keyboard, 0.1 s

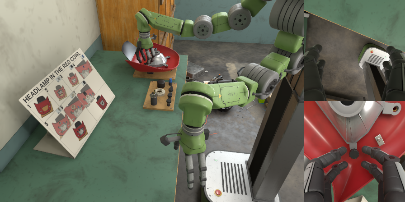R -49 655 1230, 0 100 0, 74 0 -67, 30, tips 18 -23 146, 18 23 147, -18 22 147, -18 -23 147. L 103 605 462, 0 100 0, -20 0 98, 126, tips 18 74 147, 18 -74 147, -18 -74 147, -18 74 147. Base. Camera 730, -1 61 79, 100 2 0

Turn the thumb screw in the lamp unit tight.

R> s3 q11
